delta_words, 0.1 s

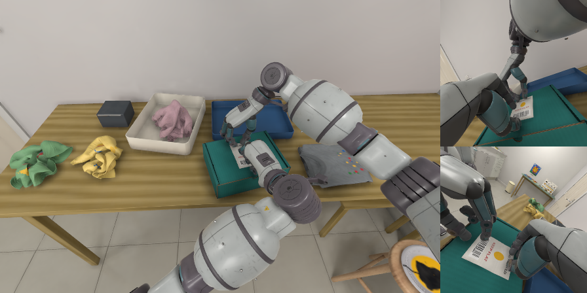R 67 537 555, 1 100 1, -98 1 -21, 12, tips 24 43 152, 30 74 153, 6 76 154. L 98 523 446, -15 83 53, 44 54 -72, 12, tips 20 -33 153, 24 -77 155, 9 -54 93. Base. Head -5 46. Camera 1436, 0 71 70, 100 0 0

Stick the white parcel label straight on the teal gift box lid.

R right 2 down 11 near 1 tipaway 0 open 7t497496501i500503501m500501501 L right 3 near 11 tipaway 0 close 5t501494500i500500500m500500500 B500500500 E501500
